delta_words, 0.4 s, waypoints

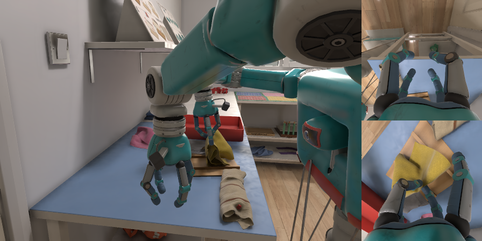R 98 262 835, 16 99 0, -99 16 1, 0, tips 0 -6 121, 76 0 122, 0 7 120, -75 0 122. L -21 261 445, 0 100 0, -82 0 -57, 44, tips 0 29 123, 29 0 123, 0 -29 123, -28 0 123. Base. Camera 371, 0 24 97, 100 0 0

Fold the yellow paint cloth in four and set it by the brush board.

R right 4 up 30 away 1 tipaway 0 close 1t500516489i500500500m500477481r500500500 L right 0 open 1t500499499i500500500m500500500r500500500 B500500500
